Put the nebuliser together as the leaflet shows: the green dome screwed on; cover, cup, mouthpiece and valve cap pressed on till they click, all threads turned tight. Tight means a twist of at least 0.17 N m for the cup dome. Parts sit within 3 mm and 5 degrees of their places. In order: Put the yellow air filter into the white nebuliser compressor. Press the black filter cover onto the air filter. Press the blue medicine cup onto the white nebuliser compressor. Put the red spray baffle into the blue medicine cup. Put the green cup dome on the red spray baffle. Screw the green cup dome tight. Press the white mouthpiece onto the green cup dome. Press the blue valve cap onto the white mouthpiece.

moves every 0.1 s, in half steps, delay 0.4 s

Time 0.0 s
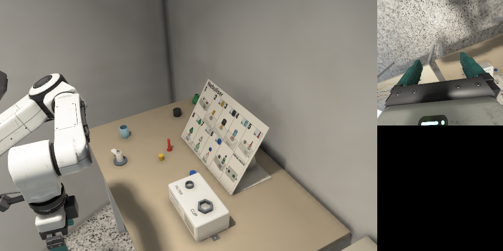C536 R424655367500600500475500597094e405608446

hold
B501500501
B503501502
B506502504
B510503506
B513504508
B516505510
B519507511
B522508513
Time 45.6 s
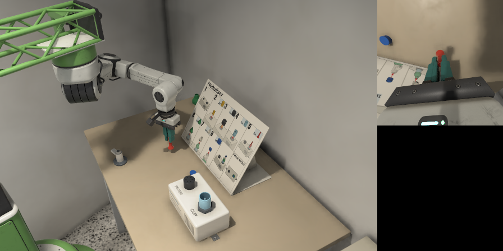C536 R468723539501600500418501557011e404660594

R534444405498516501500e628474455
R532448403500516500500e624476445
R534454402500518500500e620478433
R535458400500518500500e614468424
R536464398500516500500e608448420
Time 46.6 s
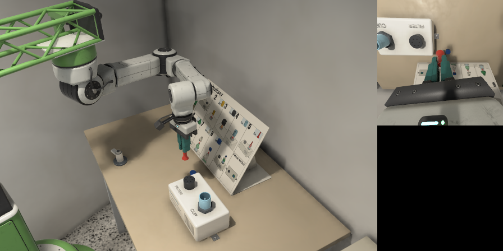C536 R486696488500600501439499579011e467647570

R537500396498514501500e545494403
R534510402499512498500
R527520424
R519528452
R510520478
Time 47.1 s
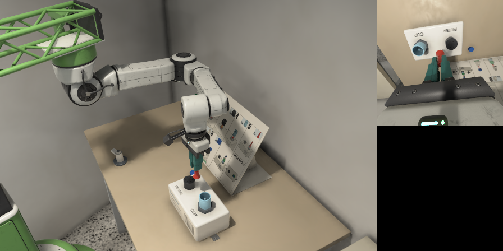C536 R497692457499600500452499588011e489641538

hold
hold
R498500501500502500500
hold
R500500500
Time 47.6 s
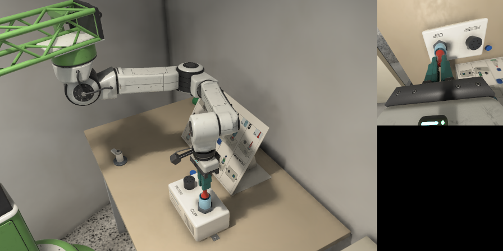C536 R501697445500600500455500589011e493643527

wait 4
R500502503
R500504503
R498508501
R500510500
R500512500
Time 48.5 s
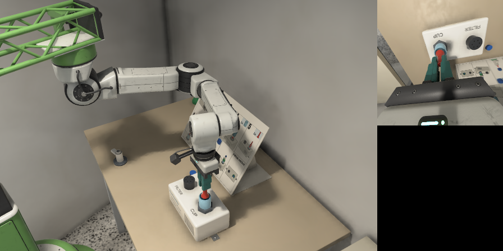C536 R501697445500600500456500590011e493643527

R500512500
R500512500499500498500
R500510500
R500510500
R500510500
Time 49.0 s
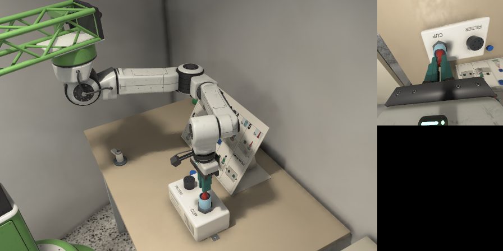C536 R501700445500600500456500590011e492645527

R500512500
R500512500
R500510500
R500510500e502498499
R500512500
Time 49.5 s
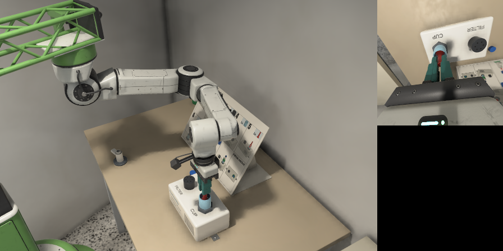C536 R501702445500600499456501590011e492647528

R500512500
R500510500
R500510500
R500510500
R500508500
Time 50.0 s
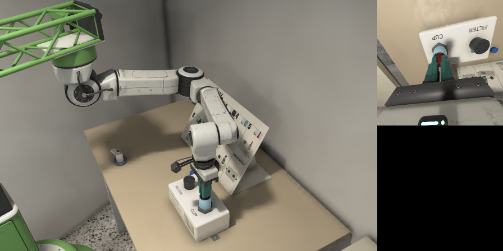C536 R501706445500600499456501590011e492648528

R500500500
hold
hold
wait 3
R500500500500500500513
hold
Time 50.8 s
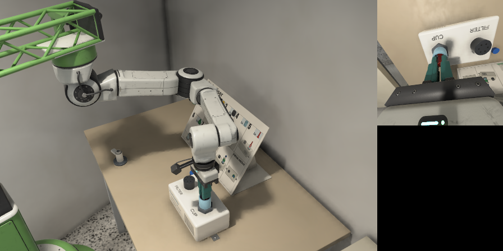C536 R501707445500600499456501590011e492649528

hold
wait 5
R500470500
R500442500
R500434500
R500444500
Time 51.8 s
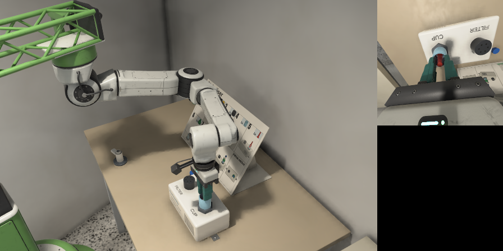C536 R501707445500600499456501590024e492649528

R500468500
R500492500
hold
hold
hold
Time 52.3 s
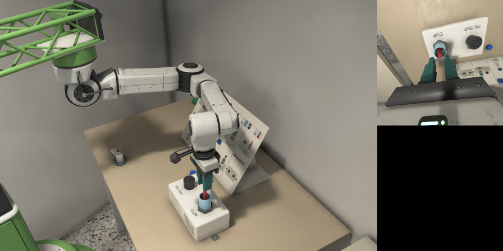C536 R502694445501600499456501590024e493642528

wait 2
B503501500
B510505500
B518509500
B521510500
B519508500
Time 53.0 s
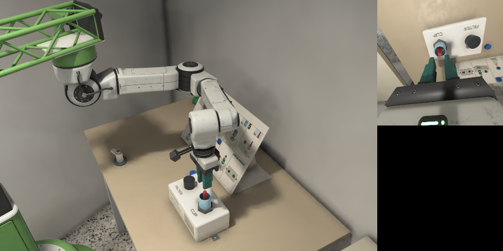C536 R502694445500600499456501590024e493643528

B512505500
hold
hold
hold
hold
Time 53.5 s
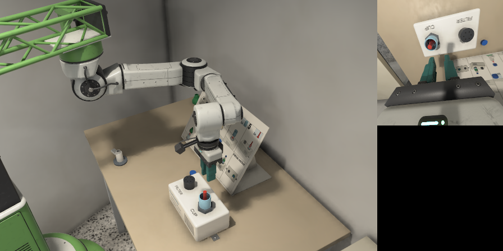C536 R505694454500600499456501590024e496643536

hold
hold
R500470506500500500540
R496442517500500500540
R490432540500500500540
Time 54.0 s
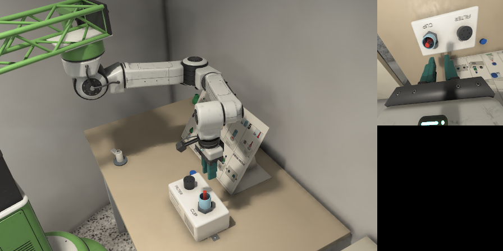C536 R506694455500600499456501590024e497643538

R487440567500500500540
R484460588500500500540e470474584
R479482601500500500540
R478500606501500502538
R478512606
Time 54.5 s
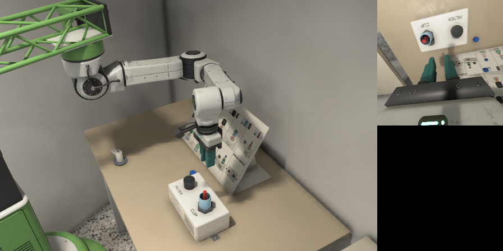C536 R504682464501600499456501590028e495637545

R478520606e432484602
R478526606
R480530605
R480534602500500500500
R480534602e407520576
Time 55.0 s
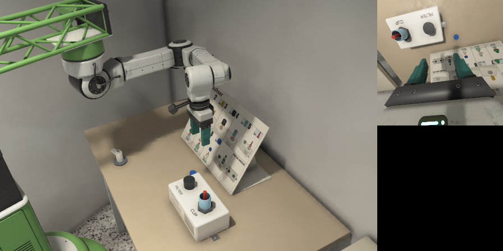C536 R499681489500600499456501590066e485637566

R479534603
R477534602
R477534602
R480530602
R479530603e394510536
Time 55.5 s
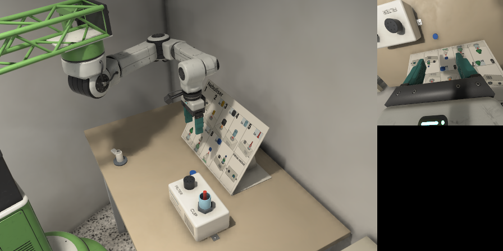C536 R493691520501600499456501590075e456641594

R476530603e397502528
R476528603
R476526603
R474524605
R474522605
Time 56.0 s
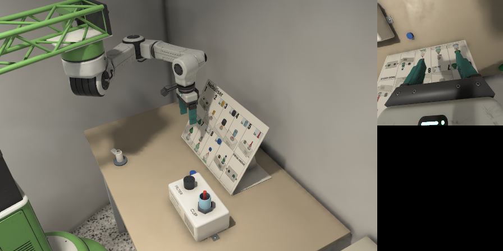C536 R488699544500600499456501590075e433645603

R473518606e423494500
R470514606
R470512606
R477514605e454512492
R484514607e468514493
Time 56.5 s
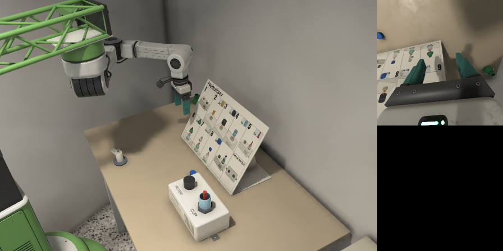C536 R480706575500600499456501590075e403647607

R497520606
R511528604
R527534598503500500500
R539536593
R550540589e569510503
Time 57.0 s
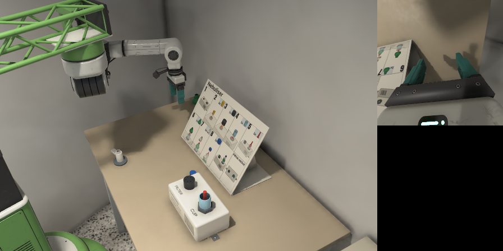C536 R475710604500600499456501590075e392649605

R558544582e581510501
R564544574e590514496
R563542567e593516491
R557534554e585512488
R546526537
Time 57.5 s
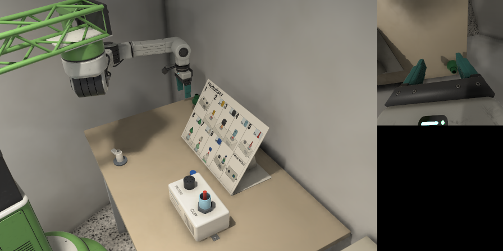C536 R484719627500600499456501590075e402652606

R527514519
hold
hold
hold
hold
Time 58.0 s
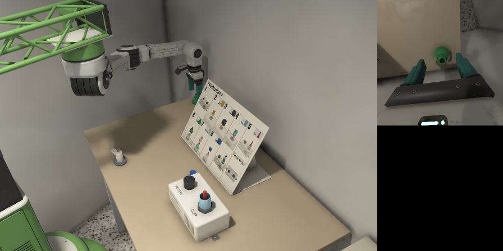C536 R497729642500600499456501590075e425656604

hold
R500528503500500500495
R501556507501500502489
R501566504
R501554502
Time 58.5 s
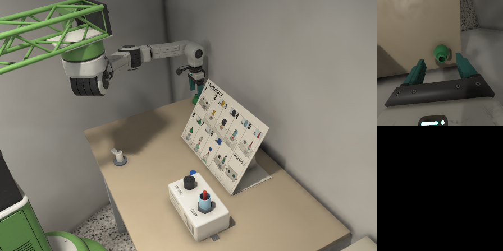C536 R498729642500600500456500590075e426656603

R500532500
R502510499
hold
R500500500500500500460
R500500500500500500460
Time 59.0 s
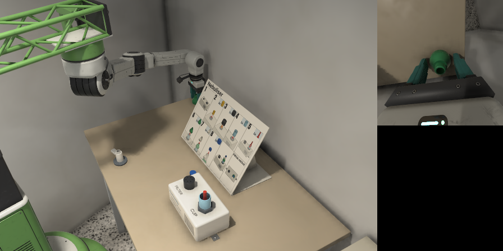C536 R498742643500600500456500590064e430662600

R500498500500500500460
R500498500500500500490
R500498500500500500490
R499500498500500500490
hold
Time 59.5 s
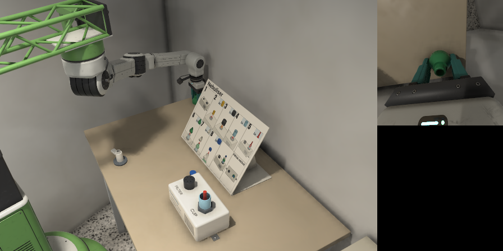C536 R498743643500600500456500590050e431663600

hold
R500498500
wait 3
R496474490
R490452477e462474517
R479442452e436470521
R467448425e421478519
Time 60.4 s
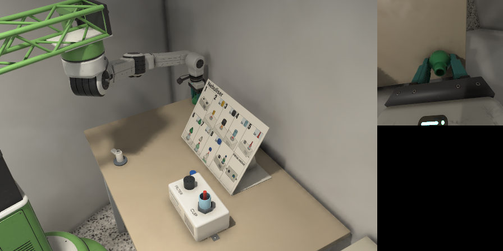C536 R498742643500600500456500590049e431663600

R461454409e420482514
R459462404
R457468402
R456470403
R457472402e449494499
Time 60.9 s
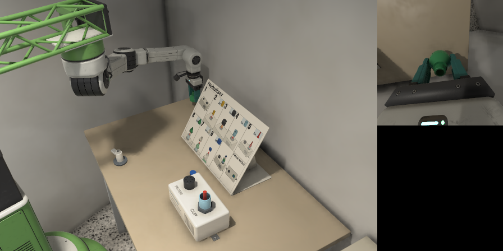C536 R493731631500600501456499590049e414657605

R459474401e457488500
R457474399
R457476399
R462478398
R465478398e489498499
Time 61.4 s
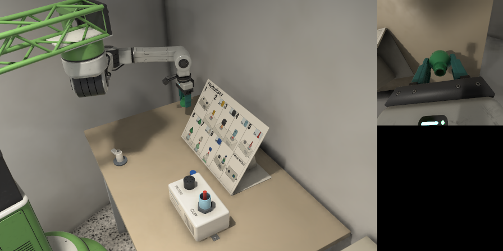C536 R483723607500600501456499590049e400656605

R468476396e503498500
R472476395e515500503
R479476394
R483476393
R491476392
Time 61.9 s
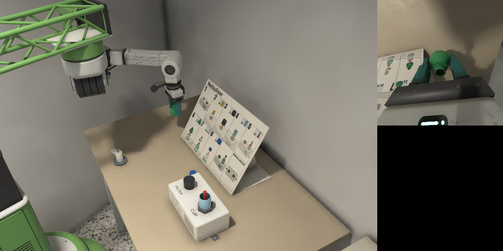C536 R471716578500600501456499590049e393654604

R496476392
R499474392e610504495
R505474393e631474492
R510476393e643476479
R516476393e647492462
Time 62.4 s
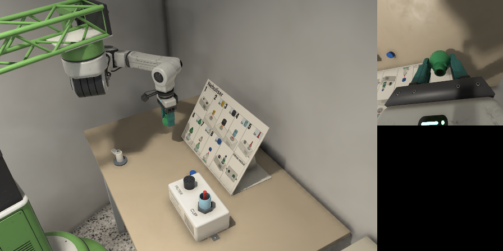C536 R466710550500600501456499590049e409657605

R522476394e651480445
R529476396e649462431
R533476397e634470423
R537478399e618484413
R541478401
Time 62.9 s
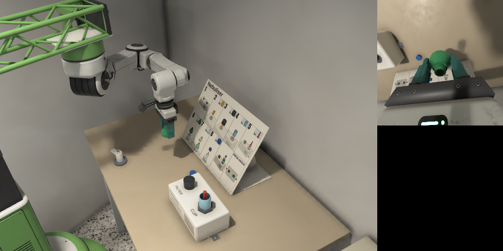C536 R469703521500600501456499590049e447652597

R542478402
R545478403
R545480403e569482403
R547484401e559484404
R547486401e549488404
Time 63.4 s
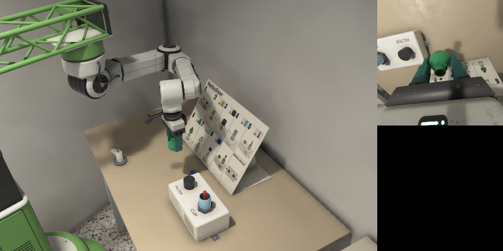C536 R479697494499600501456499590049e479647573

R547490401e542488405
R548496403e535490406
R546508407e526500408
R542520414e519508418
R528534438e510516441
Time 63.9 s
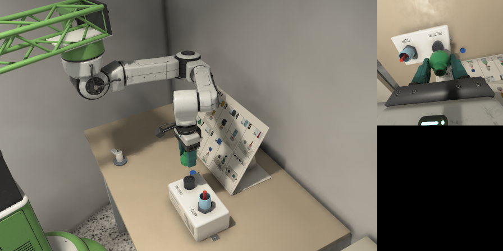C536 R490693470499600501456499590049e492644552

R518540466e503518470
R509528486
hold
hold
hold
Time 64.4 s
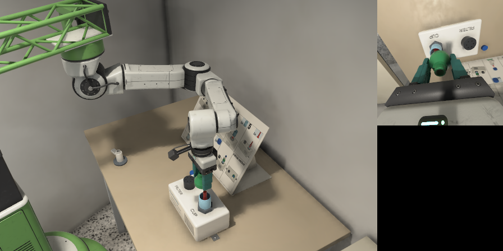C536 R500696447499600501456499590049e499644529

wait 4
R498504501
R498508501
R500510500
R500510500
R500510500
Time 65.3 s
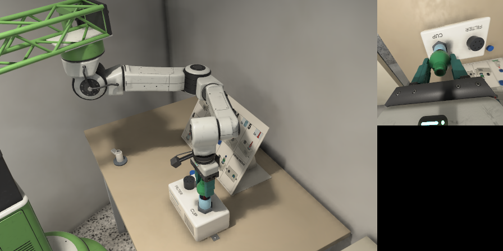C536 R501700445500600500456500590049e499646527

R500510500
R500512500
R500512500
R500510500
R500510500
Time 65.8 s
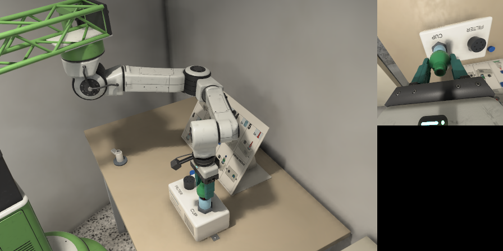C536 R501703445500600500456500590049e498647528

R500512500
R500512500
R500510500
R498510501
R497510500
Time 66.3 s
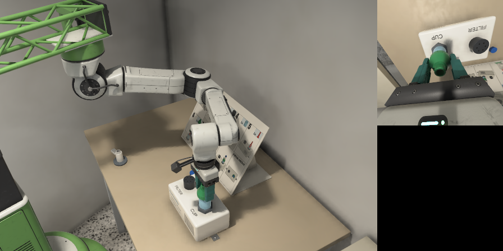C536 R501706445500600500456500590049e498649528

R500500500
hold
hold
hold
R498500501
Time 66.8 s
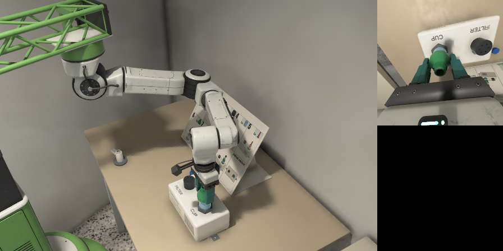C536 R502708445500600500456500590049e498651528

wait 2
R498500501500528500500
R498500501500570500500
R498500501500598500500e503484503
R498500501500606500500
R498500501500608500500
R500500503500608500500e501488502
R500500503498608501500
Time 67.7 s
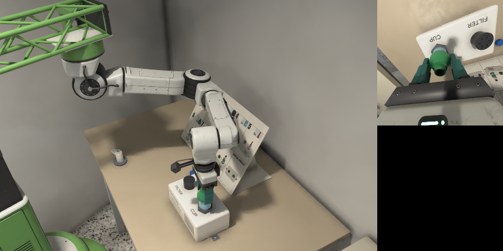C536 R502708445500600500478500597049e498650528

R498500504500608500500e501486502
R498500504500608500500
R498500504501608502500
R498500504501608502500e501490502
R498500504501610502500
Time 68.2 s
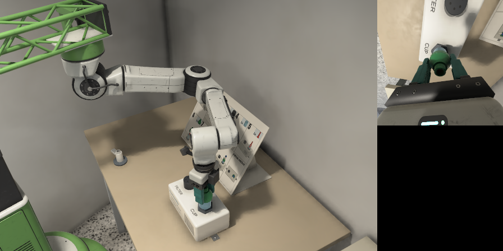C536 R502708445500600500568500573049e498647527

R501500504501610502500e501488502
R501500504501608502500
R501500504500608500500e501486502
R501500504500608500500
R501500504502608499500
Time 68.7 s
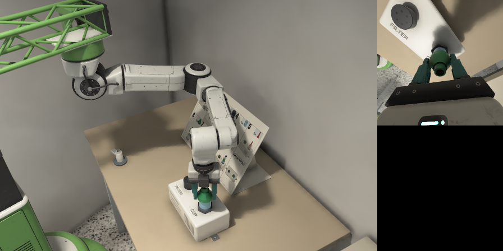C536 R501709445500600500598500483049e499645527

R501500504502608499500e500494500
R501500504502608499500
R503500503502608499500e502486499
R503500503500608500500
R503500503500608500500
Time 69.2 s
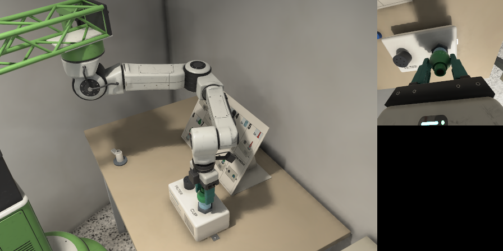C536 R501709445500600500530500405049e499642528

R501500502502608499500e500494497
R501500502500608500500
R501500502500580500500e501488502
R501500502500536500500
R501500502500510500500
